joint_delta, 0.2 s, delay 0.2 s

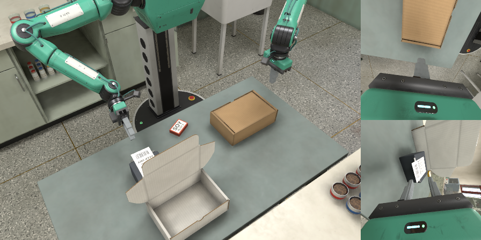R joints 49 90 -88 124 -27 -41 25, 528 -475 120, 92 -7 -38, 37 -4 93, 40. L joints 89 30 -94 87 90 -85 -33, 647 131 175, 0 -1 -100, -100 0 0, 0. Torso joints 677. Base. Camera 1300 -702 1048, -58 34 -74, 54 84 -5

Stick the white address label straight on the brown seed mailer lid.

R500496501492493505505500 B500500500
